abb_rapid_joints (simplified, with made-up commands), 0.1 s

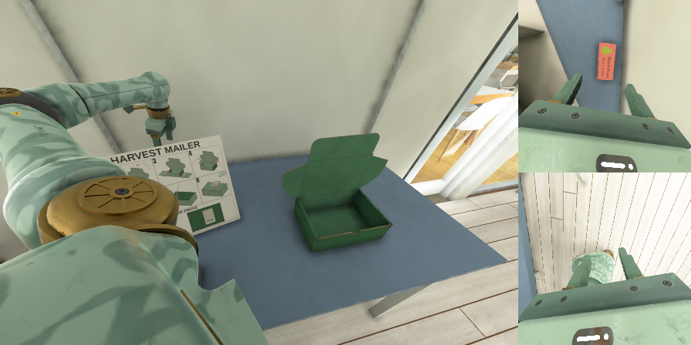R joints 81 64 -72 138 114 -114 109, 393 -245 134, 15 1 -99, 0 -100 -1, 50. L joints 77 117 -73 85 118 -104 146, 195 751 196, -13 23 -97, 61 78 10, 78. Torso joints 258. Base. Head 54 39. Camera 150 70 523, 45 63 -63, 81 -58 0
T_ROB_R: MoveAbsJ [81.4,64.1,-71.9,137.7,113.6,-113.8,109.0], v10, fine, tool0;
T_ROB_R: g_MoveTo 49.9;
T_ROB_L: MoveAbsJ [77.3,116.6,-73.2,85.0,118.5,-104.0,146.0], v10, fine, tool0;
T_ROB_L: g_MoveTo 77.6;
Set_torso [257.8];
Set_base [0.0,0.0,0.0];
Set_head [54.4,39.0];

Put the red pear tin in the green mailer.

T_ROB_R: MoveAbsJ [81.3,64.3,-71.9,137.7,113.6,-113.7,108.8], v10, fine, tool0;
T_ROB_L: MoveAbsJ [78.3,114.1,-78.7,80.7,115.4,-100.4,147.0], v300, fine, tool0;
Set_base [0.1,0.0,0.0];
